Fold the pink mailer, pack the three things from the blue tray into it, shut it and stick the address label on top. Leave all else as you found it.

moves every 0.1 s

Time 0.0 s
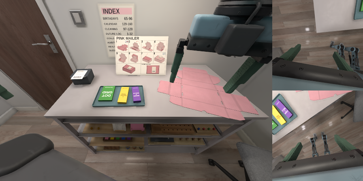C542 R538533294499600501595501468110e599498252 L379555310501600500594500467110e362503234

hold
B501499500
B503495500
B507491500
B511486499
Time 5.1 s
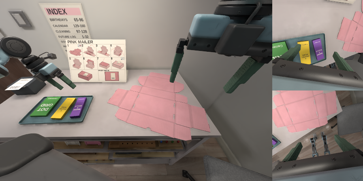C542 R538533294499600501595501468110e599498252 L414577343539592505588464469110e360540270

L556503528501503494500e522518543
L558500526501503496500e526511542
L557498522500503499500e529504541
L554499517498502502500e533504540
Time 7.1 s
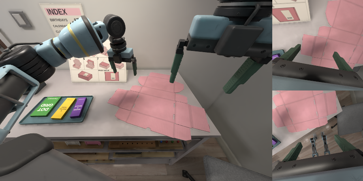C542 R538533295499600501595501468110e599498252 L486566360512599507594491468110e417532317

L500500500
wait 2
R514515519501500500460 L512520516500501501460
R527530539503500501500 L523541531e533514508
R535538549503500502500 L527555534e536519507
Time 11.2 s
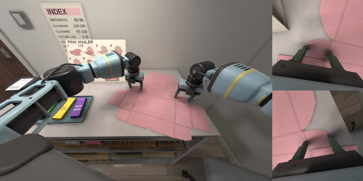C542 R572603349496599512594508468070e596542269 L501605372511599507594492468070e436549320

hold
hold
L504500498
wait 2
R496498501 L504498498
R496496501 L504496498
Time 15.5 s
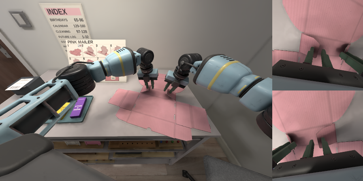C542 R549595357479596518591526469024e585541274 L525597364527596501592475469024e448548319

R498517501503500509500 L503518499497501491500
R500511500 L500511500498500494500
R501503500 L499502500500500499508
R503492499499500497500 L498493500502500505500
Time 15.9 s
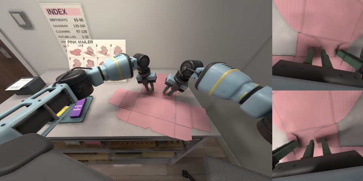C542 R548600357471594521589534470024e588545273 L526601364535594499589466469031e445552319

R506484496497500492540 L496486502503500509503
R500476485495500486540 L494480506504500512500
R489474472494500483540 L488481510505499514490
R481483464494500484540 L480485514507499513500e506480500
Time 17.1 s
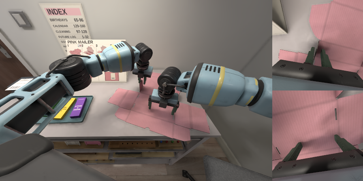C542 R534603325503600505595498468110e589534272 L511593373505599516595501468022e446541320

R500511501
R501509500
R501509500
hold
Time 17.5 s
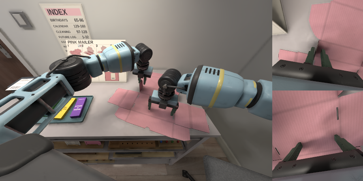C542 R533604325501600506595501468109e590536272 L511593373505599516595501468022e446541320

hold
L500500501
hold
L500500502
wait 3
R501510500 L500501502500501500500
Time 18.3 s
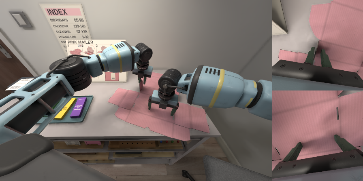C542 R534604325501600506595501468109e590536272 L511593373505599516595501467022e446541320

R501512500 L500501503500502500497
R501514500 L500501503500502500500
R500515500 L501501502500501500497
R500516500
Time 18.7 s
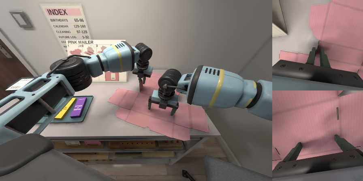C542 R533604326501600506595501468109e590536272 L512593374505599516594501465016e447541320

L500501501500500500497
hold
L500501502500500500497
L499499500
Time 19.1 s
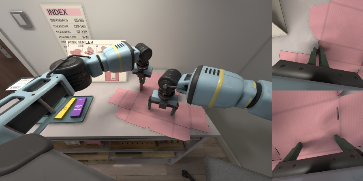C542 R533604326501600506595501468109e590536272 L512593374505598517594501465010e446541320

L498497496499500500497
L496495491
L495494486500500500497
L493495482
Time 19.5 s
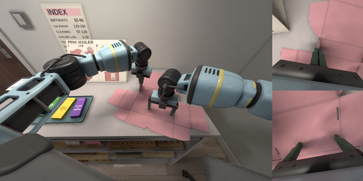C542 R533604325501600505595501469109e589536272 L509591369505598518594501466002e442540320

L493495477
R504516502 L494497471
L495500467
L495506467493504500508e486500500
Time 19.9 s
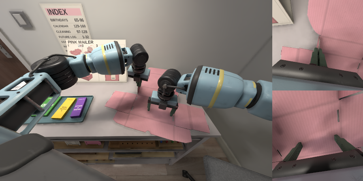C542 R532604324500600503596501472109e590536272 L505589361505597523595502469002e433540320

R501501501500500500500 L503501511500500500500e506500500
hold
R500501502
hold
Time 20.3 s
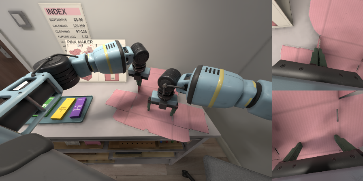C542 R532603324500600503596501473110e589536272 L506590365505598522595502469002e434540320

hold
hold
L501501500500501500513
hold
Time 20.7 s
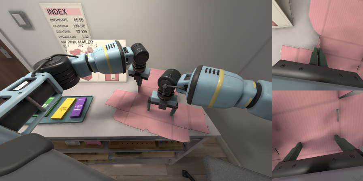C542 R532604324500600503596501472110e589536272 L507590365505598521595502468012e434540320

hold
hold
L500501501
L500502503499500500500
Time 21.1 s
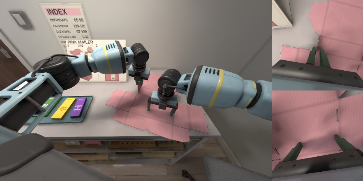C542 R532604324500600503596501472110e589536272 L507590365505597522595502468015e434540320

L501504506498500500500
L501505508497500499500
L501505508497500499497
R500503500500501499500 L500503505498500500500
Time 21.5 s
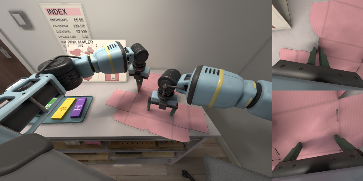C542 R532604324500600504596501472110e589536272 L507592368506598518595500468012e437541320

R500506500500502499500 L501501502499500500497
R500508500500503498500
R501511500500504497500 L500500501500500500497
R501512500
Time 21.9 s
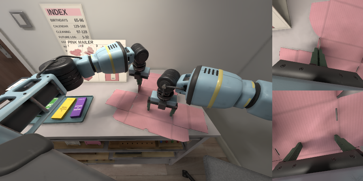C542 R532604324501600505595501469109e589536272 L507592368506598517595500468003e437542321

L500501501500500500497
L499500499
L498498496
L497497491499500500507
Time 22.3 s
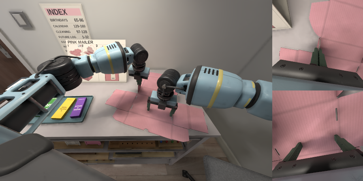C542 R532604324500600504595501470109e589536272 L506591367506598519595500469002e436542320

L496495487
L496495483
L496496481497501501507
L496498480
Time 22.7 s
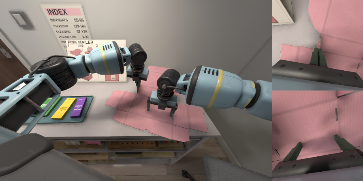C542 R532604324500600504596501471109e589536272 L504590363506598520595501469003e432541320

L496500480
L496503480e489498499
L497505481
L498505486
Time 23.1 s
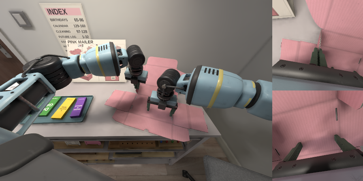C542 R532603324500600504596501471109e589536272 L502590356506598521595501469003e427540320

hold
hold
L501503495
hold
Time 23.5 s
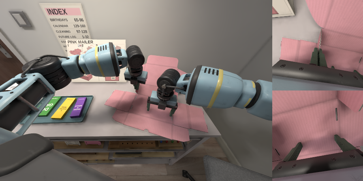C542 R532603324500600504596501471109e589536272 L502590355506598520595501469003e427540320

L497506489497501500500
L493509482497500500500
L492513479
L494517480
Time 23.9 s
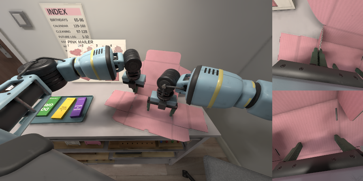C542 R532603324500600504596501471109e589536272 L500592350507598521596499471003e423542319

L495520483496501502500
L496523485
L497524489
L498524494
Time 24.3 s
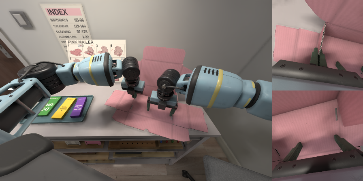C542 R532603324500600504595501470109e589536273 L499598345507598519596499471003e420545319

L499524498
L499523500
L500521501
L499520502
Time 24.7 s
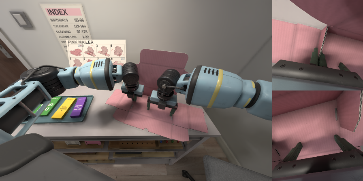C542 R532603325501600505595501468110e589536273 L499603345508598519595498470003e420548319

L499518503e506501501
L499520503e503504500
L499521503e503507500
hold
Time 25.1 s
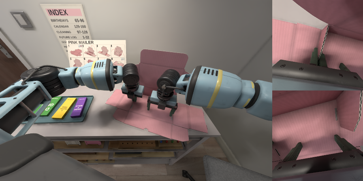C542 R532604325501600505595501468109e589536273 L499604345508598518595498470003e420548319

hold
hold
R501505500 L499510501499500502490
R500499501 L499504500
R499495501 L499503500
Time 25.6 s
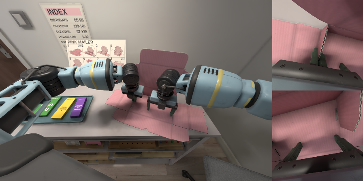C542 R532603324501600504595500468110e589535272 L498604344507598518595499470002e419548318

R499490498500500498460 L499503499499500502500
R497483484501500499460
R496478470503500499460
R494486459508500497460
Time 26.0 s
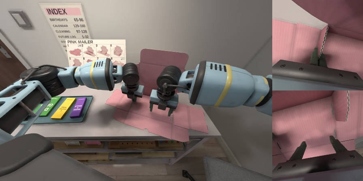C542 R531597318503600506595499468073e591531270 L499604344507598518595498470002e419548318

R492499454512500496460
R490506452513500496460
R490505453513501496460e498487498
R490506452513501496471e490487502
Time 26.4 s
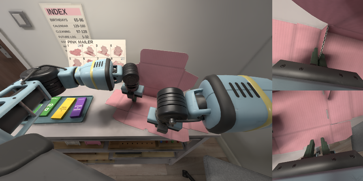C542 R527597298509596525594499467015e595525268 L499604344507598518595498470002e419548318

R490506455513500497500
R494504472508500498500
R498501491
hold
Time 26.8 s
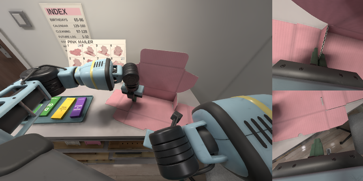C542 R524598285512592537594501467000e590522269 L499604344507598518595498470002e420548318

R500501500
R500501500
R501504503 L499503500499500499500
R503508506500499500500 L499503500497500496500
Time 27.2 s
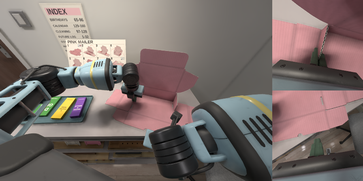C542 R524599285512592537594500467000e590523269 L498604344507598518595498470002e419548318

R504509507 L499503500496500493500
R504508507 L499504499496500493500
R503505507 L499504499498500495500
R503502507
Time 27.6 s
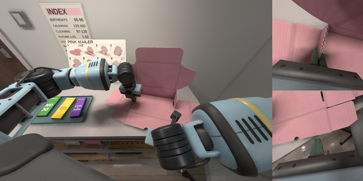C542 R526602288512592537595500468000e592525269 L498604344517597515595488469002e415550317

R504500510
R504500514502500499500
R504497513503500499500 L500506499499500503500
R502492512505499499500 L500508498500500506500
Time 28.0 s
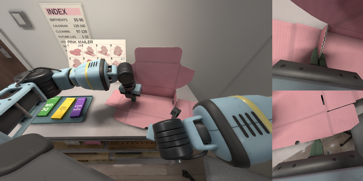C542 R528602292513592538595500468000e593525269 L498604344515598516595490471002e415550317

R502488513506500498500 L501510498501501508500
R502486515507500498500 L500512497501502509500
R503484516507500498500 L500512497
R504484518506499499500
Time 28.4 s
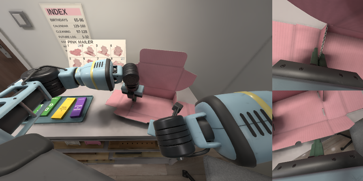C542 R529597297516588545595499468000e592522268 L498604345507598519596499471002e419549319

R505486521
R506488524502500500500
R508492527
R509496528e504497497
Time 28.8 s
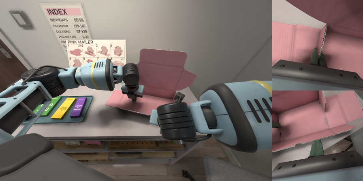C542 R531592304516587548595500468000e595520266 L499604345507598519596499471002e420549319

R509501527501500500500
R509505527
R508510525498500501500
R507514522495500502500
